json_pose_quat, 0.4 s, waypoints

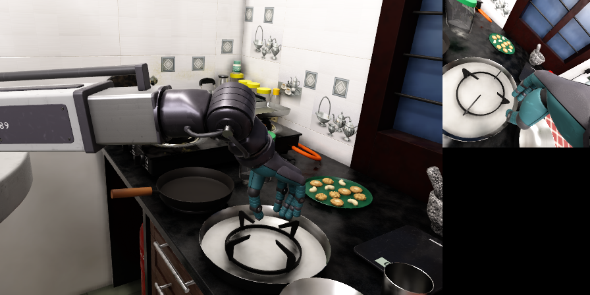R 683 -37 984, -1 0 -100, 86 51 -1, 30, tips 15 25 122, 21 70 123, 4 70 123, -13 70 119, -28 73 108. Base. Camera 575 -608 1319, 2 94 -35, 100 0 5
{"arm": {"position": [0.683, -0.037, 0.984], "rotation": [0.006, -0.495, -0.869, 0.004], "gripper": 0.030, "thumb": [0.015, 0.025, 0.122], "index": [0.021, 0.070, 0.123], "middle": [0.004, 0.070, 0.123], "ring": [-0.013, 0.070, 0.119], "little": [-0.028, 0.073, 0.108]}, "base": [0.000, 0.000, 0.000]}

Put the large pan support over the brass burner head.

{"arm": {"position": [0.720, 0.000, 0.905], "rotation": [0.004, -0.494, -0.869, 0.000], "ring": [-0.013, 0.071, 0.119]}}
